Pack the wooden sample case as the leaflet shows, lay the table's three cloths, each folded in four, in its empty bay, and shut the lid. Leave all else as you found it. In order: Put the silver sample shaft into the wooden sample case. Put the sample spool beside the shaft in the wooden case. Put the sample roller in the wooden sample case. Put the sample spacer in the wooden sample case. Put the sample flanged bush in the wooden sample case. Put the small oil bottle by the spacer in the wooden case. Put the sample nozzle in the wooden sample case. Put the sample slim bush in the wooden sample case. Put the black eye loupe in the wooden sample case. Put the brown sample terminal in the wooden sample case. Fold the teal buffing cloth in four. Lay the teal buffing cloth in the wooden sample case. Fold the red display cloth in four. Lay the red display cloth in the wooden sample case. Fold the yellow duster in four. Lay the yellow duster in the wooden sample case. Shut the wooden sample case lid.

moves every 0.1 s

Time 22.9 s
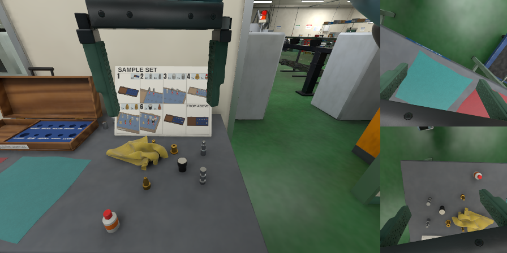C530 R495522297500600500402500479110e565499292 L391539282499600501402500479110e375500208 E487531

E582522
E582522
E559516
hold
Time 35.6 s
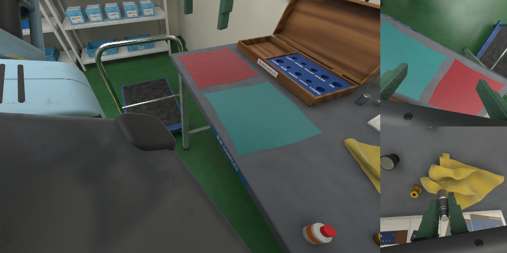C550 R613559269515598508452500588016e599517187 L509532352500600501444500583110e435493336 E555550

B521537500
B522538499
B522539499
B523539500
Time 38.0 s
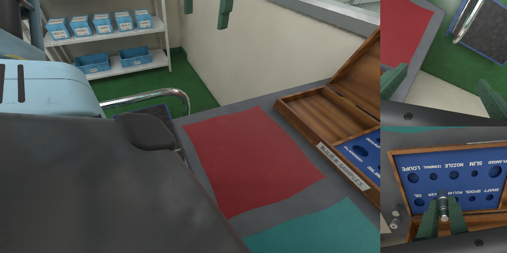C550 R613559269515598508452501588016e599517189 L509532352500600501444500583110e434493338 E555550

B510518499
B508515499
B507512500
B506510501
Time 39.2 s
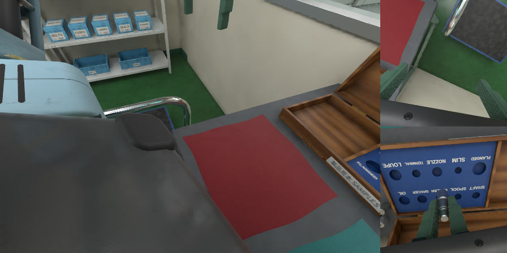C550 R613559269515598508452500588016e599517189 L509532352500600501444500583110e434493338 E555550

E477496
E447491
E412485
E383481
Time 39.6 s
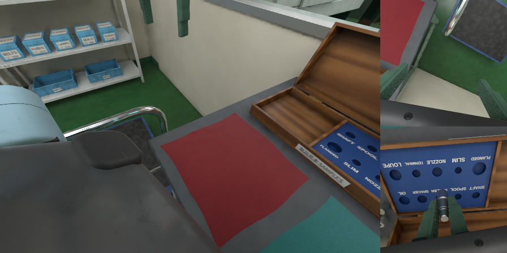C548 R604559288514598511437500578016e605518207 L487532351500600501430500571110e416494325 E545548

E364477
E358476
E366478
E387481
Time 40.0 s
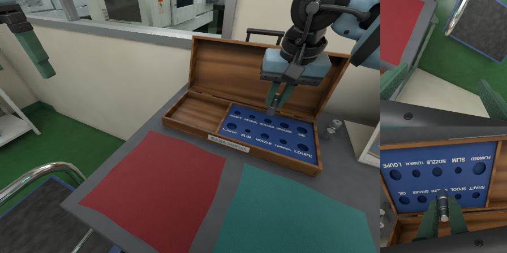C542 R548562338505598517403500523016e597520274 L416535318500600501401500514110e376496253 E507542

E419487
hold
hold
hold
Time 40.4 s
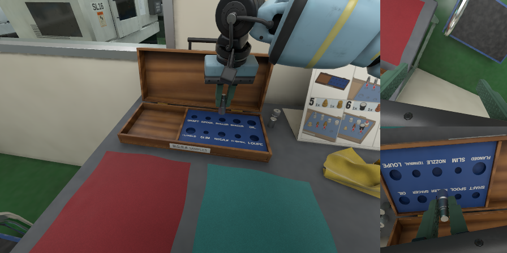C540 R524562345501598517400500502016e586521294 L400535298500600501400500493110e374497226 E495540

hold
hold
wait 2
R498500502
R495501505500499500500
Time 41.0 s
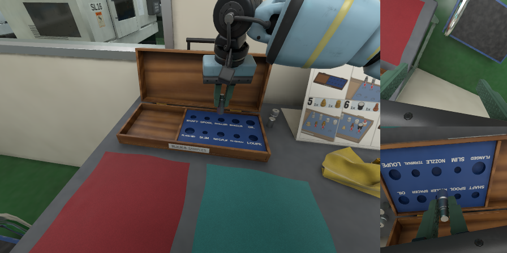C540 R523562346501598517400500502016e585521294 L399535297500600501400500492110e374497226 E495540

R491503508500497500500
R488504511500496500500
R485505515500496500500
R482505518501496500500
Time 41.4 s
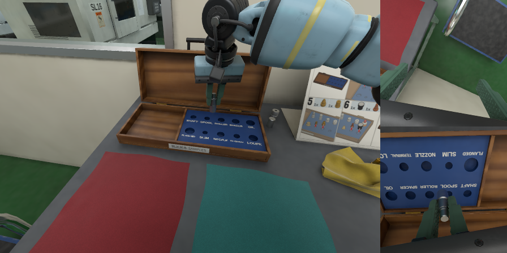C540 R517564352500599517400500496016e579522296 L399535297499600501400500492110e374497226 E495540

R480506519501495500500
R479506520500494501500
R479506520500494501500
R480507519501495500500
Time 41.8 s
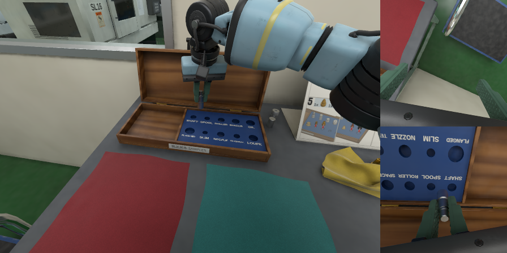C540 R509567360497599517401500488016e566525298 L399535297499600501400499492110e374497226 E495540

R484512515501496500500
R488515512
R494517508500499500500
R497517504
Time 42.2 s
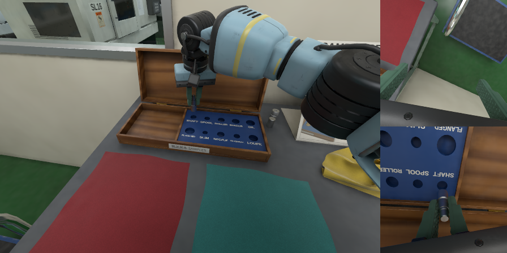C540 R504574365497598517401500485016e556529298 L399535297499600501400500492110e374497226 E495540

R498513502
R499508501
R500504501
hold
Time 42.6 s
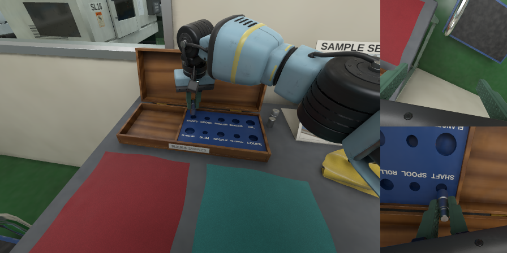C540 R504577366497598517401500485016e556531299 L399535297500600501400500492110e374497226 E495540

hold
hold
R500501498
R500503497
R501504497
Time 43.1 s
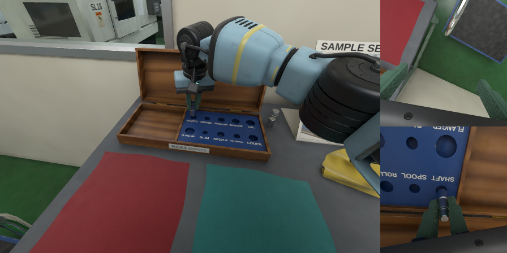C540 R504577365497598517401500485016e557531299 L399535297500600501400500492110e374497226 E495540

R501504498
hold
R500501500
hold
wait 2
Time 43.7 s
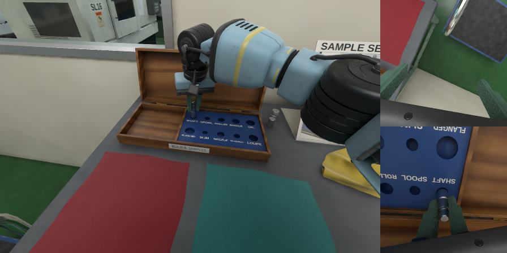C540 R504579364497598517401500485016e558532299 L399535297500600501400500492110e374497226 E495540

R500501499
hold
R500502500
R500503500
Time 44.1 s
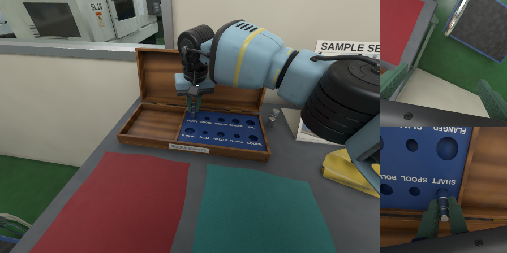C540 R504579364497598517401500485016e558532299 L399535297500600501400500492110e374497226 E495540

R500504500
R500503500
R500503500
R500503499
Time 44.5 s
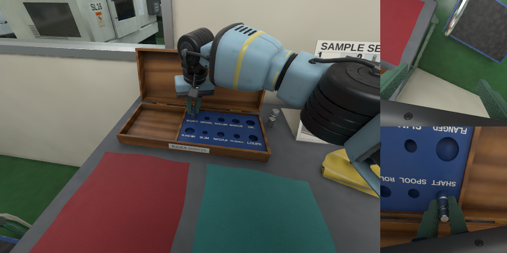C540 R504581364497598517401500485016e558533299 L399535297500600501400500492110e374497226 E495540

R500504500
R500503500
R500502500
R500501500
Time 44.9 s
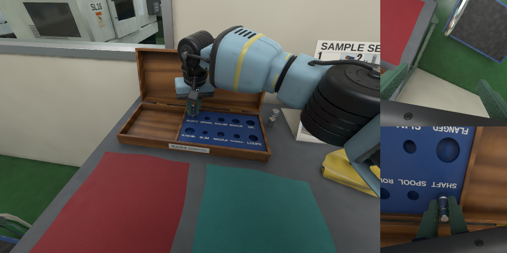C540 R504582364497598517401500485016e558534299 L399535297500600501400500492110e374497226 E495540

R500501500
hold
hold
R500501500500500500514
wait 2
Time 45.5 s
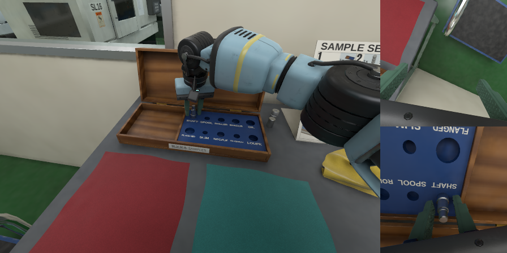C540 R504583364497598517401500485030e559534299 L399535297500600501400500492110e374497226 E495540

hold
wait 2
R500494500
R500488500
R500480500
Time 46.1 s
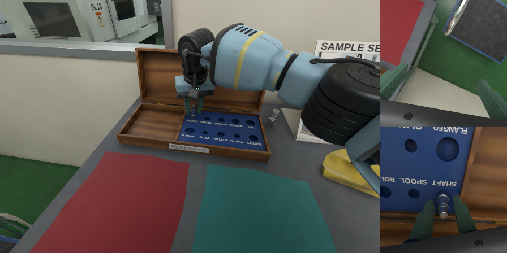C540 R504581364497598517401500485030e558532299 L399535297500600501400500492110e374497226 E495540

R500474499
R501466499
R504463496
R512468490500502500500
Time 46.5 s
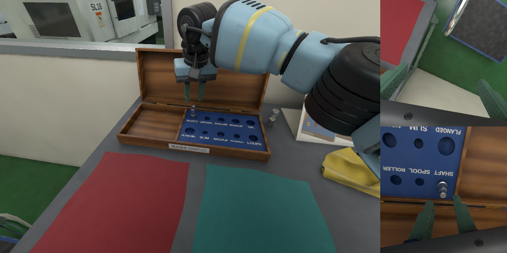C540 R505567363497598517401500485030e557526298 L399535297500600501400500492110e374497226 E495540

R521477483500504500503
R530486476500506500500
R534492471500507500500
R537496468499507500500e552491490
